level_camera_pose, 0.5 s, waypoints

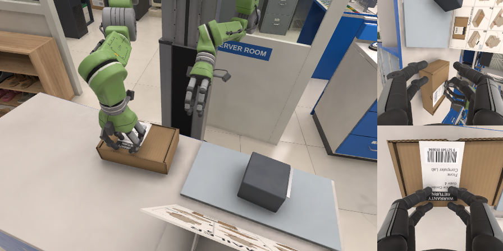R -156 490 437, 3 99 12, 97 0 -22, 30, tips 18 -23 147, 18 23 147, -18 23 146, -18 -24 146. L 44 430 534, -17 64 -74, -15 -76 -63, 50, tips 18 33 146, 18 -33 147, -18 -33 147, -18 33 146. Base. Camera 573, 4 68 73, 100 -6 0
R461622359503599512597500478030t500500500i500500500m500500500r500500500 L511607384483564426485424437050t500500500i500500500m500500500r500500500 B500500500

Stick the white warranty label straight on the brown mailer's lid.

R461622362503599514598500478030m500500501r500502501 L511608383483565426485424437050i500501500m500501500r500499500
